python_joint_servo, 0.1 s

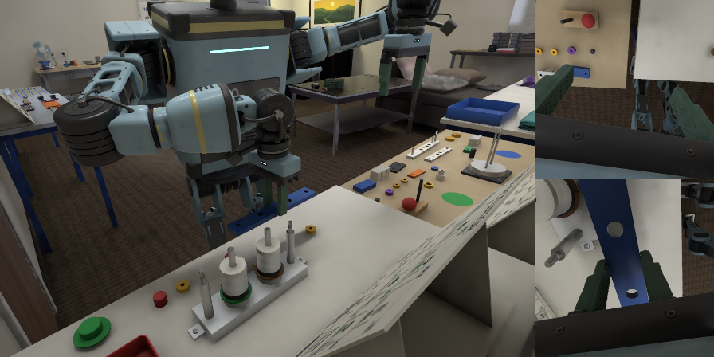R joints 86 28 -83 106 78 -93 -24, 416 -92 116, 0 0 -100, -98 -18 0, 35. L joints 125 60 -96 113 107 -99 54, 395 298 313, 0 0 -100, 0 -100 0, 110. Torso joints 505. Base. Camera 900 -379 462, -78 44 -45, 51 86 -4
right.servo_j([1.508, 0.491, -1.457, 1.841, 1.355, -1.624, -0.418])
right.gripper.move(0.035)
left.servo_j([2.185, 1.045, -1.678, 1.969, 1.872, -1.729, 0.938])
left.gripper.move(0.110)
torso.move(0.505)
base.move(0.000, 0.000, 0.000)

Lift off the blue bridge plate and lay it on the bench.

right.servo_j([1.445, 0.400, -1.504, 1.876, 1.278, -1.601, -0.290])
right.gripper.move(0.000)
